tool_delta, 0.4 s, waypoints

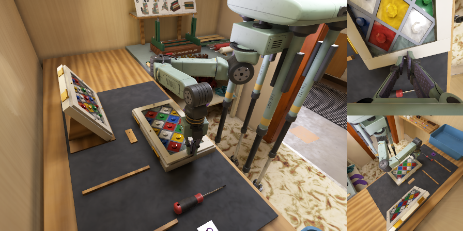R 82 555 507, 0 100 0, 98 0 22, 8. Base. Camera 622, 2 61 79, 100 -3 0

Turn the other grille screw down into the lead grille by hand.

R500497500500500552492 B500500500
